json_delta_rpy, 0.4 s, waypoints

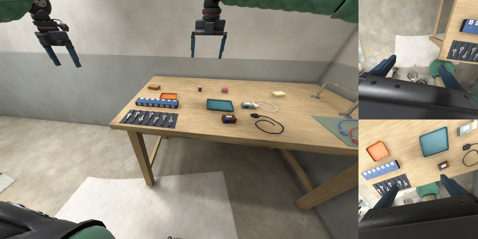R 736 48 304, 0 0 -100, 0 -100 0, 110. L 577 666 268, 0 0 -100, 0 -100 0, 110. Camera 125 20 405, 77 19 -62, 24 -97 0

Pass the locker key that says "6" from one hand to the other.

{"right": {"position": {"x": -2.3, "y": 3.8, "z": -4.6}, "rotation": {"roll": -0.2, "pitch": 0.8, "yaw": 0.0}, "grip": 0.62}, "left": {"position": {"x": -3.9, "y": -0.8, "z": -6.4}, "rotation": {"roll": 0.1, "pitch": -0.1, "yaw": 0.0}, "grip": 0.62}}
